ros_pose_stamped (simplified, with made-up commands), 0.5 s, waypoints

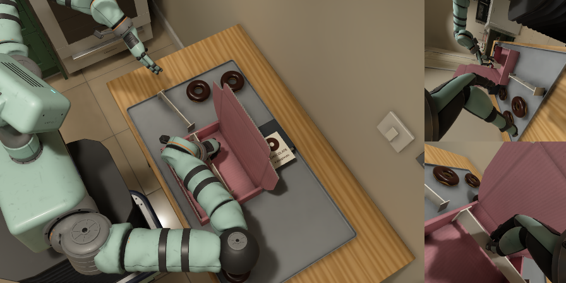R 427 -101 107, 0 0 -100, 100 9 0, 0, tips 13 32 104, 18 44 105, 4 43 106. L 420 237 175, 48 -13 -87, 6 99 -12, 81, tips 13 10 103, 18 -89 104, 3 -89 105. Base. Camera 201 -485 1192, 22 35 -91, 87 -50 1
right_pose: {position: {x: 0.4273, y: -0.1011, z: 0.1073}, orientation: {x: -0.673, y: -0.739, z: 0.001, w: 0.001}}
right_gripper: {position: 0.0000}
right_thumb: {thumb_x: 0.0128, thumb_y: 0.0320, thumb_z: 0.1044}
right_index: {index_x: 0.0178, index_y: 0.0438, index_z: 0.1051}
right_middle: {middle_x: 0.0036, middle_y: 0.0429, middle_z: 0.1059}
left_pose: {position: {x: 0.4198, y: 0.2373, z: 0.1752}, orientation: {x: 0.016, y: 0.966, z: -0.064, w: 0.248}}
left_gripper: {position: 0.0806}
left_thumb: {thumb_x: 0.0127, thumb_y: 0.0103, thumb_z: 0.1033}
left_index: {index_x: 0.0178, index_y: -0.0890, index_z: 0.1043}
left_middle: {middle_x: 0.0034, middle_y: -0.0895, middle_z: 0.1053}
base: {forward: 0.0000, left: 0.0000, turn_left: 0.000}

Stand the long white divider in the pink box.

right_pose: {position: {x: 0.4267, y: -0.1019, z: 0.0948}, orientation: {x: -0.679, y: -0.734, z: 0.000, w: -0.027}}
right_thumb: {thumb_x: 0.0135, thumb_y: 0.0399, thumb_z: 0.1018}
right_index: {index_x: 0.0177, index_y: 0.0390, index_z: 0.1033}
right_middle: {middle_x: 0.0033, middle_y: 0.0393, middle_z: 0.1036}
left_pose: {position: {x: 0.4201, y: 0.2370, z: 0.1758}, orientation: {x: 0.014, y: 0.966, z: -0.067, w: 0.248}}
base: {forward: -0.0001, left: 0.0002, turn_left: 0.000}
